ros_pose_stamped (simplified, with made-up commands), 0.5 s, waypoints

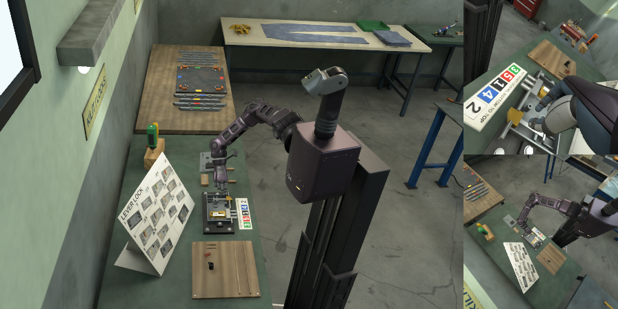R 187 -427 78, -12 4 -99, 29 96 0, 5, tips 12 26 105, 13 52 106, 6 37 62, -8 34 55, -18 32 49. Base. Camera 726 873 1270, -32 -75 -58, -94 35 7
pose: {position: {x: 0.1873, y: -0.4265, z: 0.0780}, orientation: {x: -0.145, y: -0.987, z: -0.012, w: 0.064}}
gripper: {position: 0.0053}
thumb: {thumb_x: 0.0123, thumb_y: 0.0263, thumb_z: 0.1047}
index: {index_x: 0.0128, index_y: 0.0518, index_z: 0.1056}
middle: {middle_x: 0.0055, middle_y: 0.0366, middle_z: 0.0620}
ring: {ring_x: -0.0085, ring_y: 0.0340, ring_z: 0.0553}
little: {little_x: -0.0179, little_y: 0.0325, little_z: 0.0489}
base: {forward: 0.0000, left: 0.0000, turn_left: 0.000}

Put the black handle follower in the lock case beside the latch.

pose: {position: {x: 0.1868, y: -0.4291, z: 0.0771}, orientation: {x: -0.145, y: -0.987, z: -0.013, w: 0.064}}
thumb: {thumb_x: 0.0122, thumb_y: 0.0264, thumb_z: 0.1047}
index: {index_x: 0.0125, index_y: 0.0517, index_z: 0.1056}
middle: {middle_x: 0.0055, middle_y: 0.0367, middle_z: 0.0622}
ring: {ring_x: -0.0085, ring_y: 0.0339, ring_z: 0.0554}
little: {little_x: -0.0179, little_y: 0.0325, little_z: 0.0497}
base: {forward: -0.0128, left: -0.0740, turn_left: 0.065}
